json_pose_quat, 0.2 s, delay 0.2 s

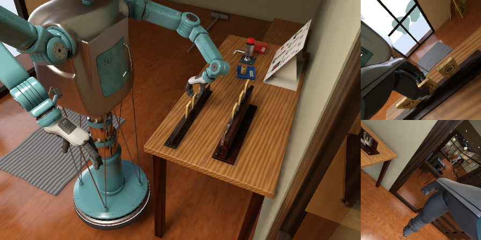R 317 -470 1147, 0 0 -100, 100 0 0, 96, tips 15 -12 123, 21 106 124, 4 106 125. L 406 243 924, 0 0 -100, 100 -2 0, 16, tips 15 -31 124, 24 -63 125, 6 -62 125. Base. Camera 786 -911 1810, -28 70 -65, 92 40 4
{"right": {"position": [0.317, -0.470, 1.147], "rotation": [0.000, -0.707, -0.707, -0.001], "gripper": 0.096, "thumb": [0.015, -0.012, 0.123], "index": [0.021, 0.106, 0.124], "middle": [0.004, 0.106, 0.125]}, "left": {"position": [0.406, 0.243, 0.924], "rotation": [0.001, -0.712, -0.702, 0.001], "gripper": 0.016, "thumb": [0.015, -0.031, 0.124], "index": [0.024, -0.063, 0.125], "middle": [0.006, -0.062, 0.125]}, "base": [0.000, 0.000, 0.000]}

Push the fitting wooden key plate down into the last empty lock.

{"left": {"position": [0.406, 0.243, 0.918], "rotation": [0.001, -0.712, -0.702, -0.001], "gripper": 0.005, "thumb": [0.015, -0.036, 0.124], "index": [0.024, -0.056, 0.125], "middle": [0.006, -0.056, 0.125]}}
